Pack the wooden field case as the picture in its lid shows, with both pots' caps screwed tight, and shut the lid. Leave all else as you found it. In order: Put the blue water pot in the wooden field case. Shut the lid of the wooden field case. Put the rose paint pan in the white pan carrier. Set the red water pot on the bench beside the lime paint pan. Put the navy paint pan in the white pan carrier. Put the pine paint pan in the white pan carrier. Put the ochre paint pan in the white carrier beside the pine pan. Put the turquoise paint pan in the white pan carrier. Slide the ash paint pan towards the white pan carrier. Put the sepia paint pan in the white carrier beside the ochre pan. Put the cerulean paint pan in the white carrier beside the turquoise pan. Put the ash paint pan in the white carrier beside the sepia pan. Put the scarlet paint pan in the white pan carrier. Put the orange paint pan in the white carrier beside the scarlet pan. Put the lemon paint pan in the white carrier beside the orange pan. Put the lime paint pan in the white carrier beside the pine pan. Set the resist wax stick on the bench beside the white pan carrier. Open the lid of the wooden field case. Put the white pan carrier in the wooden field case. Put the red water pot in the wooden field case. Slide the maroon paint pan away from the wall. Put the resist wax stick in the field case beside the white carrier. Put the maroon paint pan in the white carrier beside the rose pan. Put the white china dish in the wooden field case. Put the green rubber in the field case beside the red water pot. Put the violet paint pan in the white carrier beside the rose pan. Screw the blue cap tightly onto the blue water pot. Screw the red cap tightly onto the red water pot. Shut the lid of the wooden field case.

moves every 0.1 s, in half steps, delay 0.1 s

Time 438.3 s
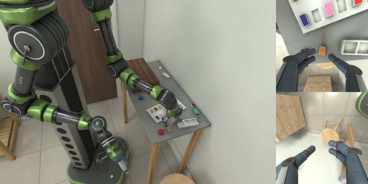C543 R492696332543587475464542584034t500474645i512525646m488525646e380631373 L555711405495600500599505512032t500525645i512476646m488476647e474645458

L498500500
hold
hold
L498498500
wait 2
L498514498
L497532496
L497544496
L500546498t500497500i500504500m500504500
L498536502498500498500t500489500i500511500m500512500
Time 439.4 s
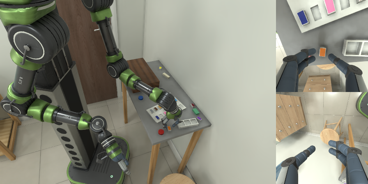C543 R492696332543587475464542584034t500474645i512525646m488525646e380631373 L555716404494600500599506512032t500525645i512476646m488476647e475645456

L498522502t500498500i500502500m500502500
L498510502t500499500i500502500m500502500
L498502502500500500500t500496500i500505500m500505500
Lt500496500i500505500m500505500
Lt500496500i500505500m500505500
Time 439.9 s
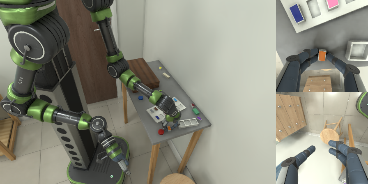C543 R492696332543587475464542584034t500474645i512525646m488525646e380631373 L555720404495600499599505512017t500518645i512484647m488484647e475645456

Lt500498499i500501499m500502499
Lt500495498i500503498m500504498
Lt500492496i500506497m500506497
Lt500492497
Lm500507497
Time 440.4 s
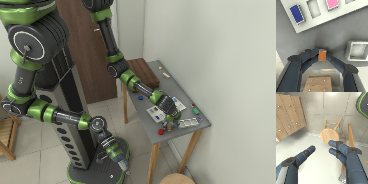C543 R492696332543587475464542584034t500474645i512525646m488525646e380631373 L555720404495600499599505512015t500517645i512485646m488485646e475645456

Lm500507498
L501486504
L503464510500498500500
L512450533500490500500
L529448565500482500500
